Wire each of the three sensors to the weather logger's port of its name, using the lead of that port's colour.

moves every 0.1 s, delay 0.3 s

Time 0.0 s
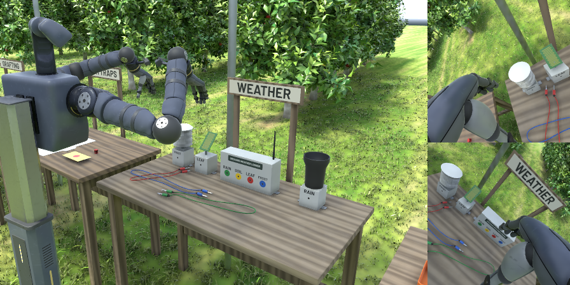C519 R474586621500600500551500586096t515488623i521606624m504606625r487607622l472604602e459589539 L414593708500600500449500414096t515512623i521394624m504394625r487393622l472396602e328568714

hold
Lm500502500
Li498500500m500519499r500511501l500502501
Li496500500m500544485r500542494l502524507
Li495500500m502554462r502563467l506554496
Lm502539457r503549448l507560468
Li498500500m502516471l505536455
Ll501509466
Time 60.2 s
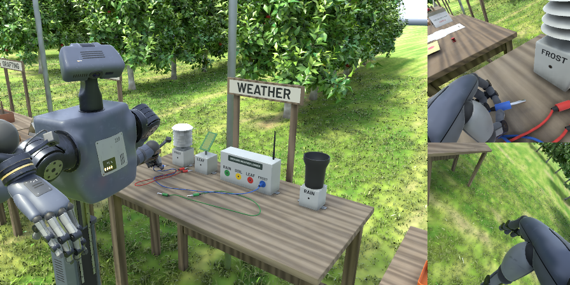C519 R422604403500600500589500454096t515488623i521606624m504606625r487607622l472604602e340607414 L426694716529591529562506422002t518467607i519444608m507456564r490458556l478459551e387660613

L516505518504488504500
L515508517503492502500
L512507514502496501500
L506504507
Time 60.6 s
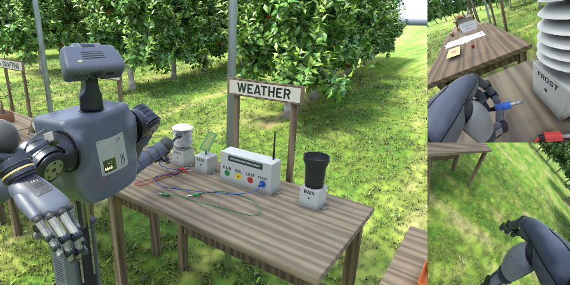C519 R422604403500600500589500454096t515488623i521606624m504606625r487607622l472604602e340607414 L432692724515590541576516437002t518467607i519444608m507455563r490457556l478458551e401663621

hold
hold
hold
L502500503500496500500
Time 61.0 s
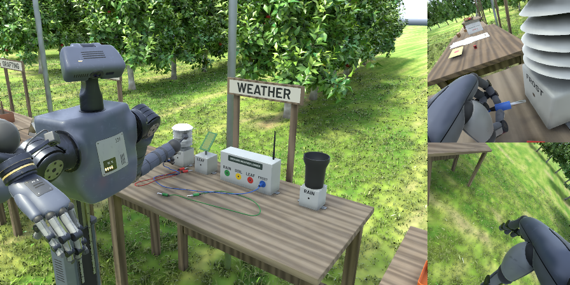C519 R422604403500600500589500454096t515488623i521606624m504606625r487607622l472604602e340607414 L435694728512590543579517441002t518467607i519444608m507455563r490457556l478458551e406664624

L505501506500492500500
L507501507501492499500
L508501508501494499500
L508500509500496500500
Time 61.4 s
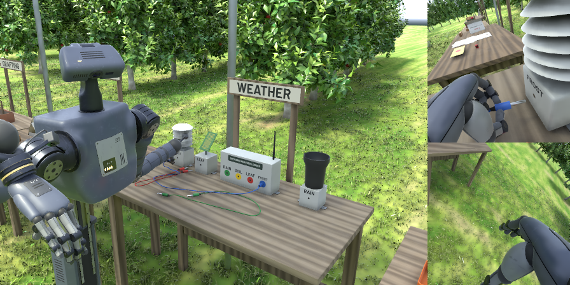C519 R422604403500600500589500454096t515488623i521606624m504606625r487607622l472604602e340607414 L436694729510589543582517445002t518467607i519444608m507455563r490457556l478458551e409664626

L507499508e507495510
L504499505
hold
hold
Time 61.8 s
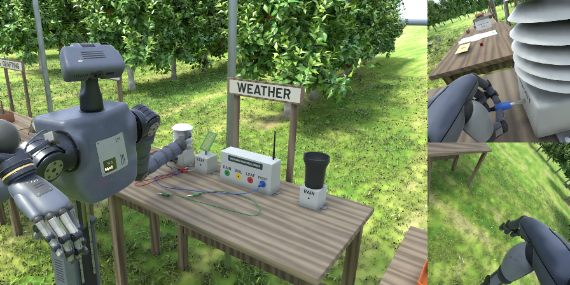C519 R422604403500600500589500454096t515488623i521606624m504606625r487607622l472604602e340607414 L439694732508589544585517450002t518467607i519444608m507455563r490457556l478458551e414663630

hold
L501501500t502485492i503516491m500500501r500501501
L502501501t503477486i505522484l501501501
L504501503t503476484i505523482
L506500506t503475484r500499500
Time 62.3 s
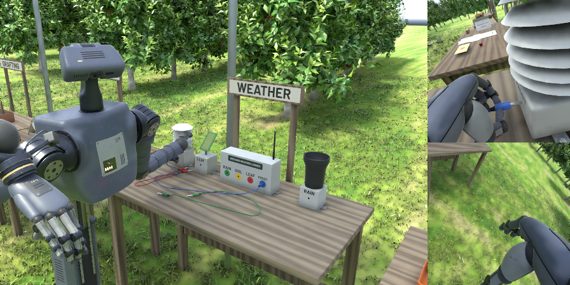C519 R422604403500600500589500454096t515488623i521606624m504606625r487607622l472604602e340607414 L440694733508589544585517450002t518466606i519444608m507455563r490457556l478458551e414662630

L507500508i506523482m500500499r500499499l500499499
L508500508
L508500508
L509500509
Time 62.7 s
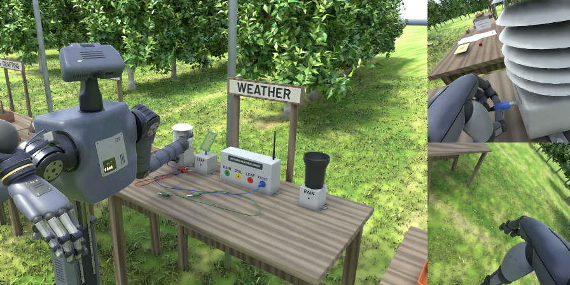C519 R422604403500600500589500454096t515488623i521606624m504606625r487607622l472604602e340607414 L441694735508589544585517451001t517465606i519444608m507455563r490457556l478459552e416662632

L511499511
L511500511
hold
hold
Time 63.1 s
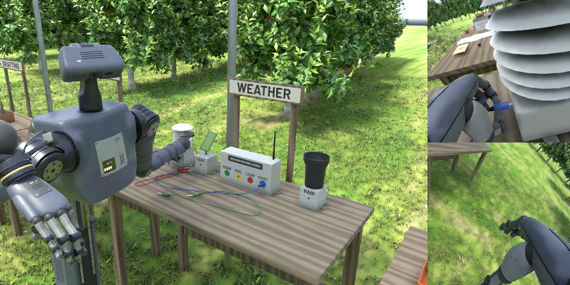C519 R422604403500600500589500454096t515488623i521606624m504606625r487607622l472604602e340607414 L443694737508589544585517451001t516465606i519444608m507455562r490457556l478458551e419660634

hold
hold
L503500502t504482489i504519487
L499500499t501493497i501507497
L499500499500501500500t500501500i500500501
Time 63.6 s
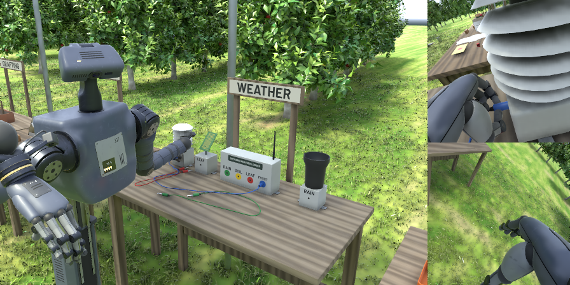C519 R422604403500600500589500454096t515488623i521606624m504606625r487607622l472604602e340607414 L443694738508589544586517451001t515465606i519444608m507455562r490457556l478458551e420660635

L499499498t499502500i500499500
L498491495t499504501i500498499
L497481490500501500500t500504501i500497499
L498474484499505499500t501504500i499495499m500501505r500502503l501502502
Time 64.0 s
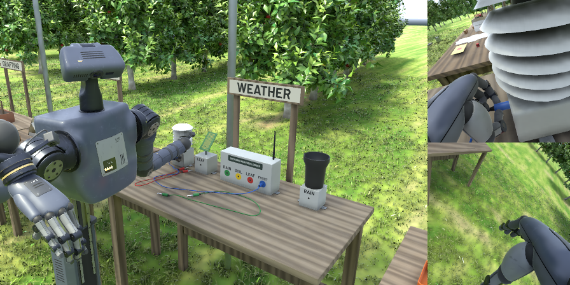C519 R422604403500600500589500454096t515488623i521606624m504606625r487607622l472604602e340607414 L443694737508589545585517450003t516466606i518442610m507455562r490457556l478458551e418661634

L499472480498509499500t502500499m500502507r500503504l500501503e477501491
L501474477497513498500m500502507r500501504l501502506e473500489
L503479476496517497500m500500506r500501507l500501503
L505487476496519497500m500499505l501502503
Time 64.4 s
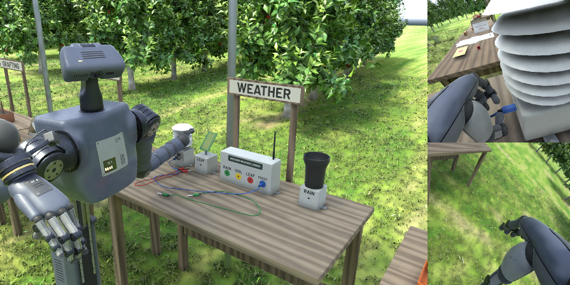C519 R422604403500600500589500454096t515488623i521606624m504606625r487607622l472604602e340607414 L443686732511589543583516446009t516471607i518437608m507456565r490458558l478459552e412661631

L506496477496518497500l501501503
L507506478496518497500r500500502
L509515480496519497500
L509524482495518498500l500500501
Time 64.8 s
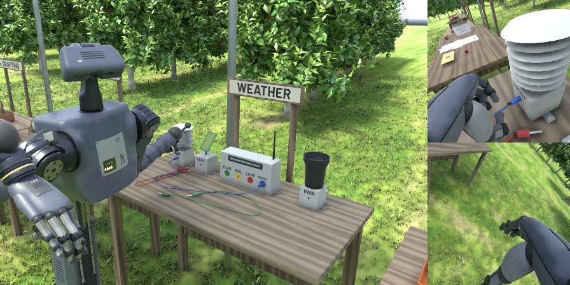C519 R422604403500600500589500454096t515488623i521606624m504606625r487607622l472604602e340607414 L445678721524591534567510426008t517470606i517436608m507456573r490460565l479461557e401662624

L508529483496516498500e484498486
L506528488497512498500
L503524493498507499500
L502514497
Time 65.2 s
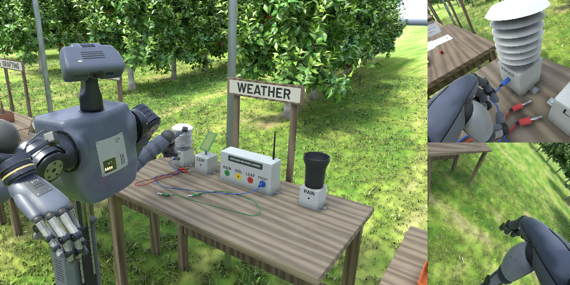C519 R422604403500600500589500454096t515488623i521606624m504606625r487607622l472604602e340607414 L449686712535591520545502411009t517470606i517436608m507456574r490460566l479461559e394662617

L501505499
L500500501500500500500
hold
L501500501
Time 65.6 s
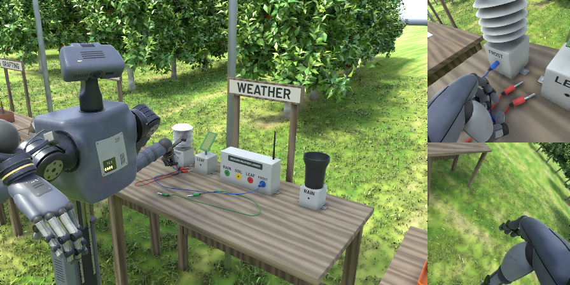C519 R422604403500600500589500454096t515488623i521606624m504606625r487607622l472604602e340607414 L450694709538591515537500407009t517470606i517436608m507456574r490460566l479461559e393662615

L506504505
L512508510500499500500
L516512514500498500500
L517514515500497500500
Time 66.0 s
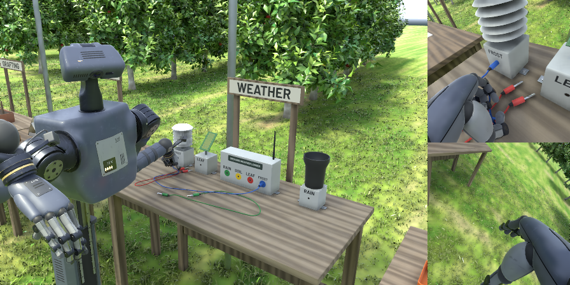C519 R422604403500600500589500454096t515488623i521606624m504606625r487607622l472604602e340607414 L451694710538591515537500407009t517470606i517436608m507456574r490460566l479461559e394662616

L512514511
L507513504
L503513497
L503512492
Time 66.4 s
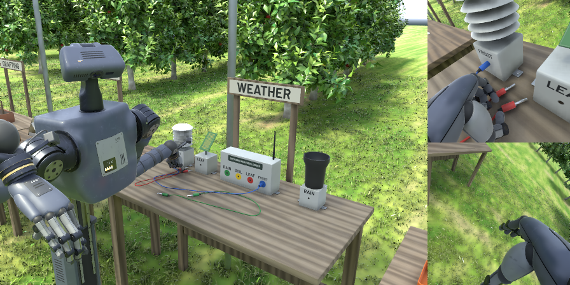C519 R422604403500600500589500454096t515488623i521606624m504606625r487607622l472604602e340607414 L457699716537591516540499408009t517470606i517436608m507456574r490460566l479461559e402664620

L502508494
hold
hold
hold
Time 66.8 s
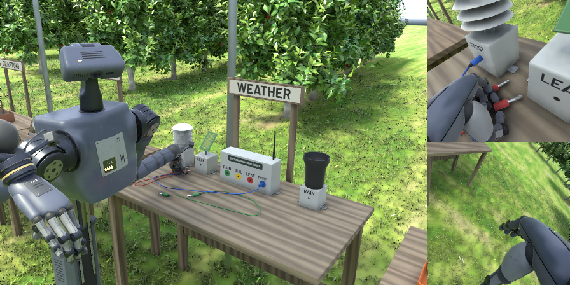C519 R422604403500600500589500454096t515488623i521606624m504606625r487607622l472604602e340607414 L459704714537591516540500408008t517470606i518436608m507456574r490460566l479461559e403666618

Lt501496500i501504500
Li501505500
Lt500496500i500505500
Li500505500
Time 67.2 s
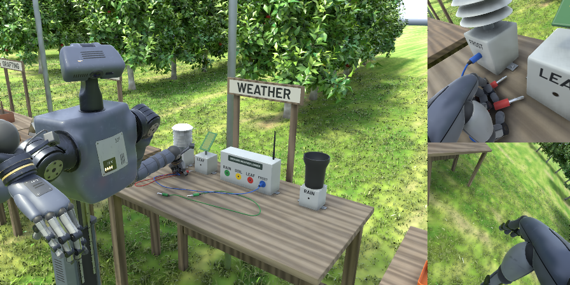C519 R422604403500600500589500454096t515488623i521606624m504606625r487607622l472604602e340607414 L459705714537591516540500408008t517469606i518436608m507456574r490460566l479461559e403666618

Lt500501499i500502499
Lt500497498i501506497m500500498r500500498l500499498
Lt501492496i502509495m500500497r500500497l501500497
Lt501494498i501506497m500500497r500500497l501500497
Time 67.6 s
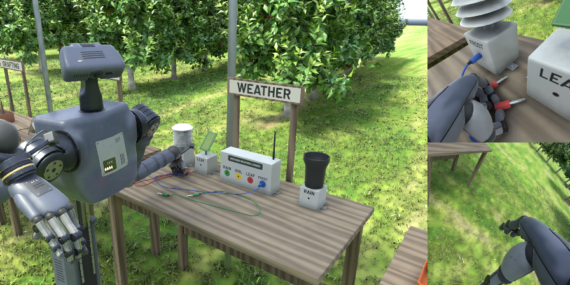C519 R422604403500600500589500454096t515488623i521606624m504606625r487607622l472604602e340607414 L459705714537591516540500408003t517466607i518441609m507456574r490460566l479461559e403666618

Lt501497499i501504499m500500497r500500497l501500497
Lm500500497r500500497
Lm500500497r500500497l500500498
Lt500496499m500500497r500500497l500499498
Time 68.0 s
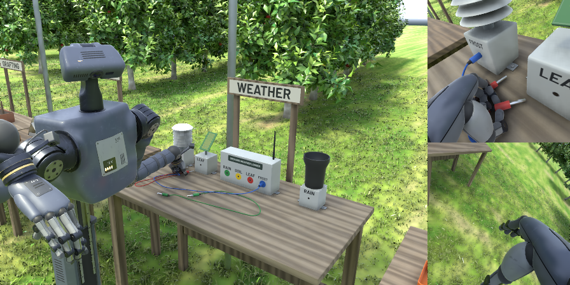C519 R422604403500600500589500454096t515488623i521606624m504606625r487607622l472604602e340607414 L459705714537591516540500408002t518466606i518442607m507456571r490460563l479461556e403666618

hold
Lm500500497r499499498l500499499
L501499499
L501492499500499500500
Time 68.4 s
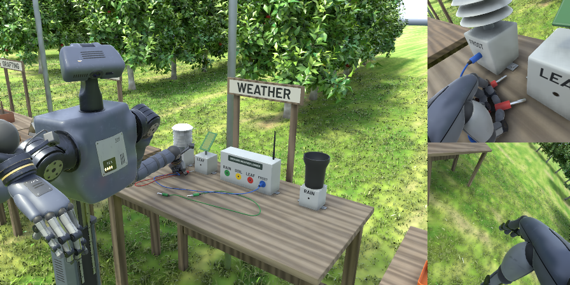C519 R422604403500600500589500454096t515488623i521606624m504606625r487607622l472604602e340607414 L459705714537591516540500408002t518466606i519442608m507456567r491460560l479460553e403666618

L501483497500497500500
L503476492499493499500i500505498r500499499l500499499
L505474487499489499500e508504499
L507476483498486499500t501495498r500499499
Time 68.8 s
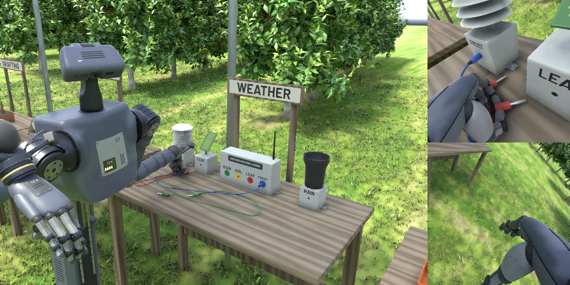C519 R422604403500600500589500454096t515488623i521606624m504606625r487607622l472604602e340607414 L459702714537591516541500409002t518466607i519442608m507456565r490459559l479459553e403666618

L508480480498484499500t500494497i501506497m500499499r500499499
L509487479497483498500t501493497i502507496
L509495480497483498500t501492497i502508496r500499499l500500499
L510502483498484498500t501491496i501508495m500500499r500499499
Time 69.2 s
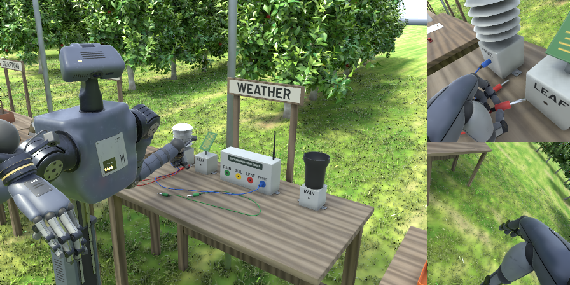C519 R422604403500600500589500454096t515488623i521606624m504606625r487607622l472604602e340607414 L461692708536591521556497417002t518466607i518442608m507456564r490458558l478458552e409668616

L511507487498485499500t501490495i501509495
L512510497498489499500t501493497i501507497
L512510505499495499500t501496498i501504498
L507506506500498500500m500500501
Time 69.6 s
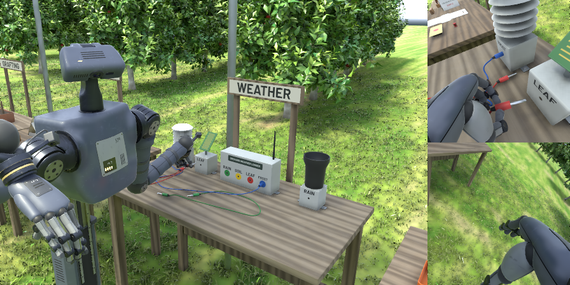C519 R422604403500600500589500454096t515488623i521606624m504606625r487607622l472604602e340607414 L465690700533591526574493434002t517466606i518443608m507455563r490457556l478458551e419672613

Ll501500501
Lt500495498r500500501
L500500500
L501500501
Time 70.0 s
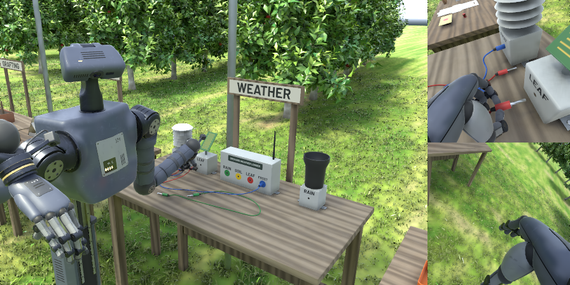C519 R422604403500600500589500454096t515488623i521606624m504606625r487607622l472604602e340607414 L469694701531591528580491440002t518466607i519442608m507455563r490457556l478458551e424672614

L504500504500498500500
L506501506499495500500e509497508
L507501507499496500500
L507500508500497500500
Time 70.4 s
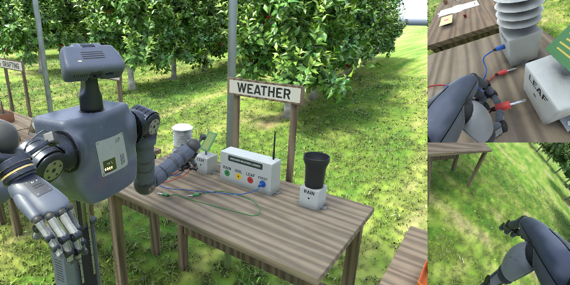C519 R422604403500600500589500454096t515488623i521606624m504606625r487607622l472604602e340607414 L469694701531591528580492440002t517466607i519442608m507455564r490457557l479459552e425672614

L507500508
L506499507
L503500504
hold
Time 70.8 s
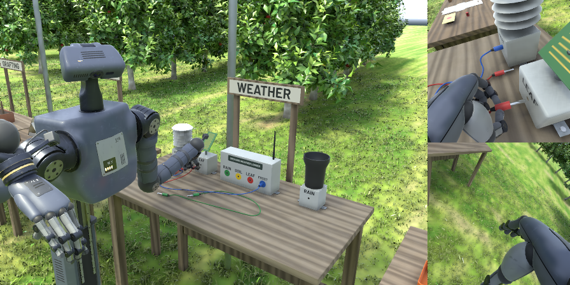C519 R422604403500600500589500454096t515488623i521606624m504606625r487607622l472604602e340607414 L472694705529591529583491445002t517466607i519442608m507455564r490457557l479458552e429671618

hold
L501499500
Lt501494498i501506497m500500501
L501500500t501491496i502510495
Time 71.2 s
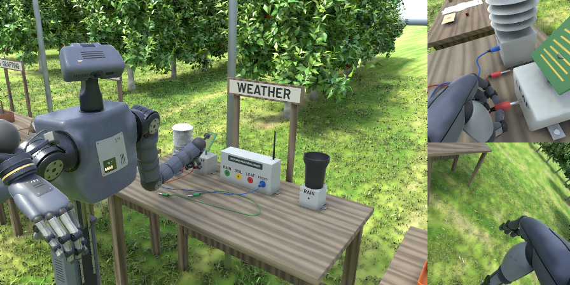C519 R422604403500600500589500454096t515488623i521606624m504606625r487607622l472604602e340607414 L473694706529591529583491445002t517466607i519442608m507455564r490457557l479458552e430670619

L502501501t501488494i502512493
L504500503m500500499r500500499
L506500506t501488494i502512493l500500499
L507500507t502486493i503513492
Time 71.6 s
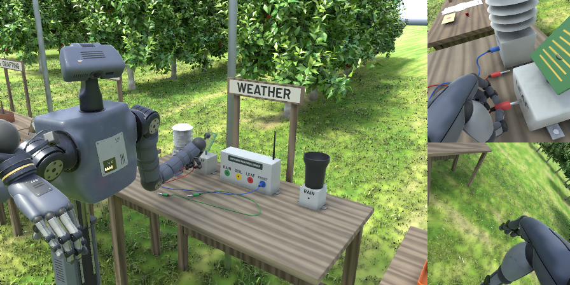C519 R422604403500600500589500454096t515488623i521606624m504606625r487607622l472604602e340607414 L474694706529591529583491445002t517466607i519443608m507455565r490457557l479459552e430670619

L508500508t502484491i503515490m500500499
L508500509t503482490i504517489
L508500509t503480488i504519487
L509500510t504478486i505521485
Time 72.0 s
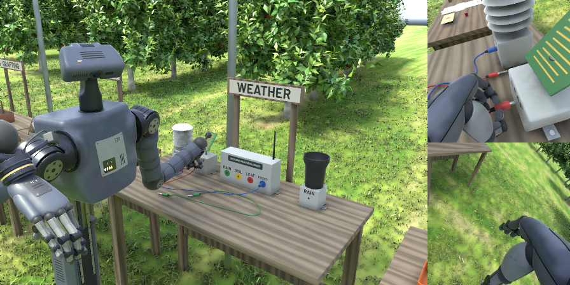C519 R422604403500600500589500454096t515488623i521606624m504606625r487607622l472604602e340607414 L476694708529591529583491445001t517465606i518443608m507455564r490457557l478459551e432669621

L509500510t505476484i506523483
L507500507i505523483
Lr500500499
hold
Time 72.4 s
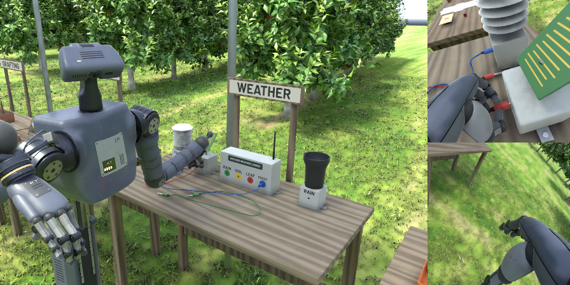C519 R422604403500600500589500454096t515488623i521606624m504606625r487607622l472604602e340607414 L477694711529591529583491445001t515465606i518443608m507455563r490457556l478459551e435668623

hold
L503500502t503487493i503513493
L500500499t500501500i500501500
L499500499t500502500i500499500
L499499499t499503500i500498500
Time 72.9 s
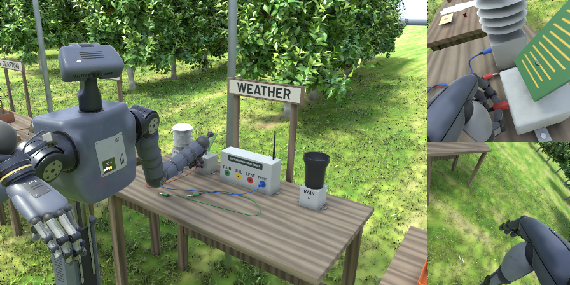C519 R422604403500600500589500454096t515488623i521606624m504606625r487607622l472604602e340607414 L478694711529591529583491445001t515464606i518443608m507455563r490457556l478459551e434668623

L497491496t500504501i500497500
L493483494t500507500i499492499m500501503r500501502l500501501e492500502
L483481494501501501500t501504500m500501506r500501504l500501503
L473484497501502502500t501502500i499496500m500500506r500503505l501503504
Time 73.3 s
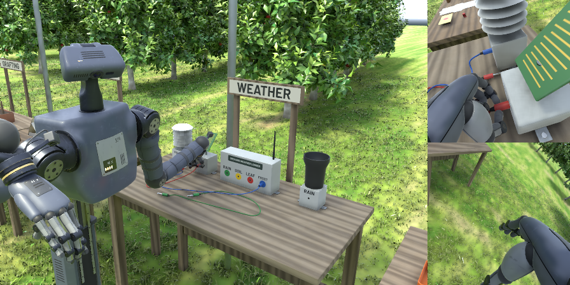C519 R422604403500600500589500454096t515488623i521606624m504606625r487607622l472604602e340607414 L477693710529591529583491445005t515468606i518440609m507455563r490457556l478459551e434669622

L462494502501504503500t502500500m500500506r500501506l501501505
L456502508502505503500m500500505
L457509517503505503500m499500504r500499503l500500502e466497496
L465512523503505503500r500500502l500500502
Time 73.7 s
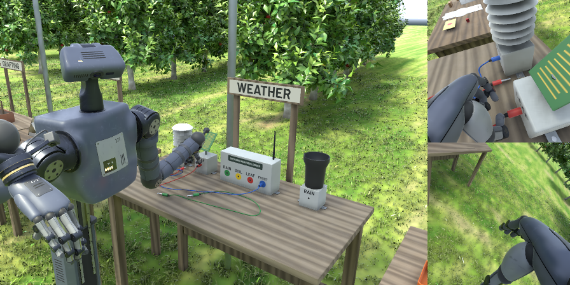C519 R422604403500600500589500454096t515488623i521606624m504606625r487607622l472604602e340607414 L469686708528591530582493443013t516473607i517433608m507456569r490460561l479461554e425669621

L477515518502504502500m500500501
L489516510501502501500r500500502l500500502
L497511503
L500504500
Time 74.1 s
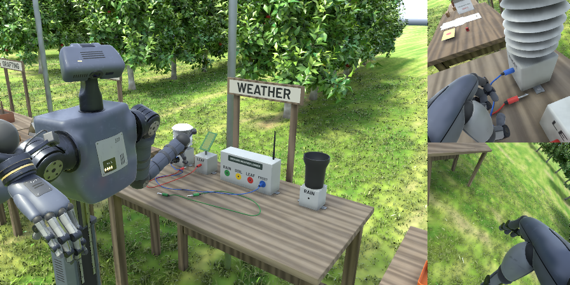C519 R422604403500600500589500454096t515488623i521606624m504606625r487607622l472604602e340607414 L451690716527591531577499437013t517473606i517433608m506456574r490459565l479461558e413668620

hold
hold
L504506505500499500500
L507513509
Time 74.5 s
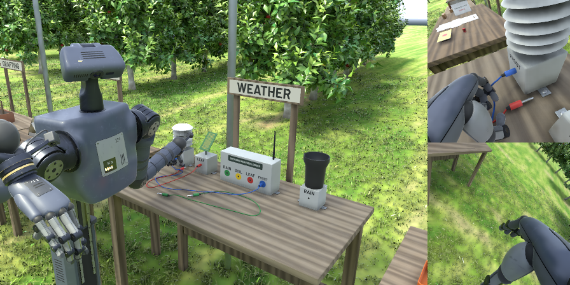C519 R422604403500600500589500454096t515488623i521606624m504606625r487607622l472604602e340607414 L450694717526591531577500436013t517473606i517433608m506456574r490459566l478461559e413668620

L508517510500499501500
L506517510
L504515509
L502512508
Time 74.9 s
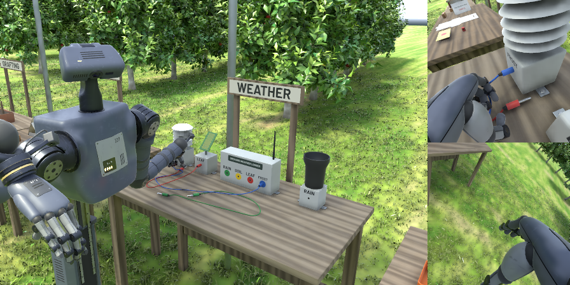C519 R422604403500600500589500454096t515488623i521606624m504606625r487607622l472604602e340607414 L452697719526591531577500437013t517473606i517433608m506456574r490459566l478461559e416668621

L501510507i500500499
L501509505i500501499
L501506503
hold
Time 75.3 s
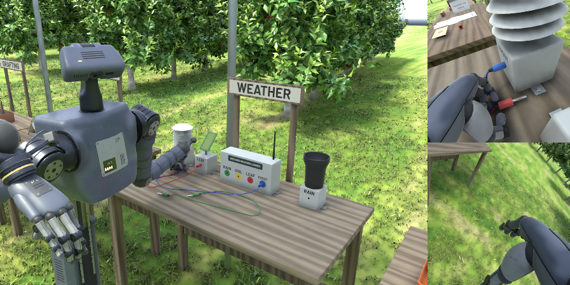C519 R422604403500600500589500454096t515488623i521606624m504606625r487607622l472604602e340607414 L453703723525591532578501437013t517473606i517433608m506456574r490459566l478461559e419667623

hold
Li500500501
L501502501
L501499501
L501496501i500500502
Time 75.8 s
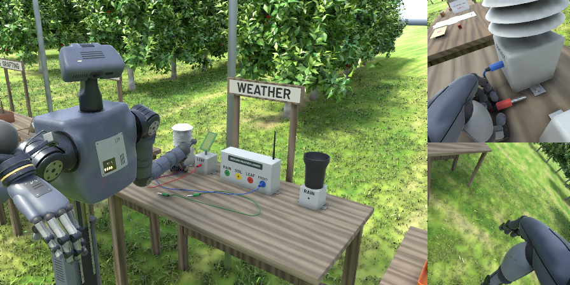C519 R422604403500600500589500454096t515488623i521606624m504606625r487607622l472604602e340607414 L453704724525591532578501437013t517473606i517434607m506456574r490459566l478461559e419667623

L502497502
L504499504
L503502503
L501505501i500500499
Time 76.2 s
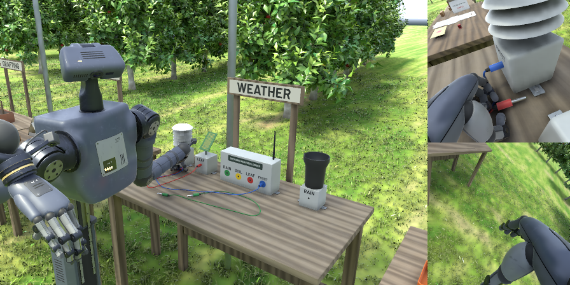C519 R422604403500600500589500454096t515488623i521606624m504606625r487607622l472604602e340607414 L453704724525592532578500437012t517473606i517434609m506456574r490459566l478461559e419667624

Le497499501
L501504500
hold
hold
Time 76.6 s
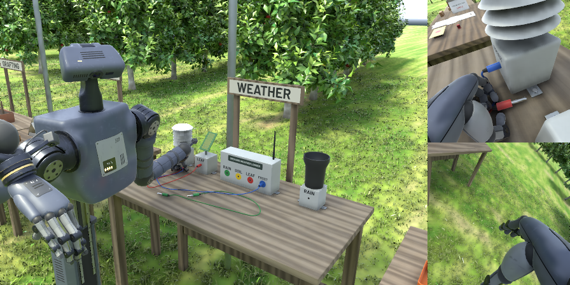C519 R422604403500600500589500454096t515488623i521606624m504606625r487607622l472604602e340607414 L454704725525591532578501437013t517473606i517433608m506456574r490459566l478461559e420667624

L502497498
L503490496i500500501
L505484495
L505484494
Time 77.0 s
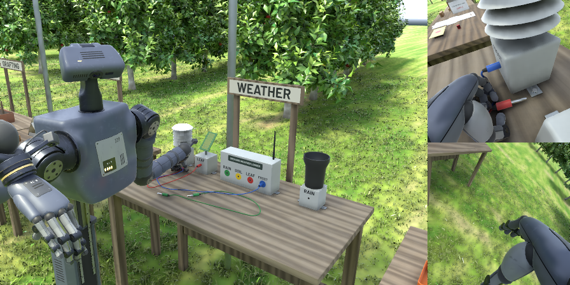C519 R422604403500600500589500454096t515488623i521606624m504606625r487607622l472604602e340607414 L454704725525591532578501437013t517473606i517434608m506456574r490459566l478461559e419667625

L503490496
hold
hold
hold
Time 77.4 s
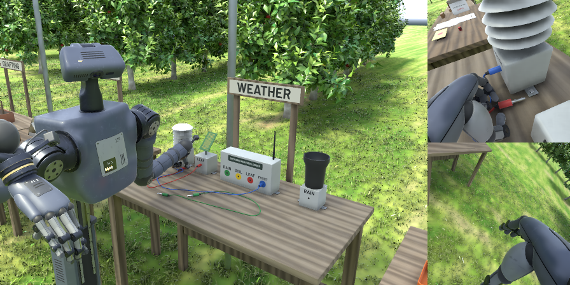C519 R422604403500600500589500454096t515488623i521606624m504606625r487607622l472604602e340607414 L456698723525591532578500437013t517473606i517433608m506456574r490459566l478461559e420667624

hold
L503501506500506500500
L506502511500511499500
L503507510500509499500
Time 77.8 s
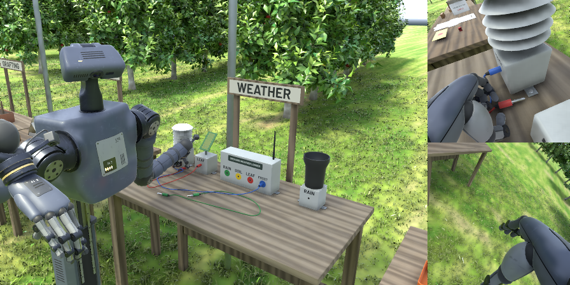C519 R422604403500600500589500454096t515488623i521606624m504606625r487607622l472604602e340607414 L456698723525592531578500437013t517473606i517433608m506456574r490459566l478461559e420667624

L498511506
L495512502
L496510501
L496509500
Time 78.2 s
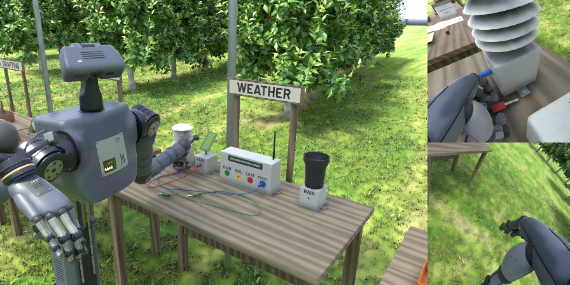C519 R422604403500600500589500454096t515488623i521606624m504606625r487607622l472604602e340607414 L458701726529591528570500429013t517473606i517433608m506456574r490459566l478461559e418666626

L497507500
L498504500
hold
hold
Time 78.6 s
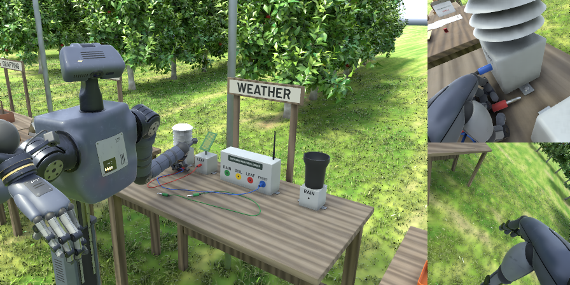C519 R422604403500600500589500454096t515488623i521606624m504606625r487607622l472604602e340607414 L456705727529591528570500429013t517473606i517434608m506456574r490459566l478461559e418666625

Lt500495500i500505500
hold
Li501505500
L500501500t500498500i501505500
Li501505500
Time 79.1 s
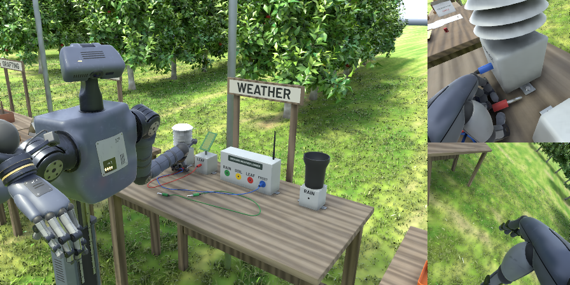C519 R422604403500600500589500454096t515488623i521606624m504606625r487607622l472604602e340607414 L456705727529591528570500429008t518469606i518437608m506456574r490459566l478461559e418666625

Lt499498500i500505500
L500501500t500500499i500502499
Lt500495498i501506497m500500498r500500498l501500498
Lt501491496i502509495m500500497r500500497
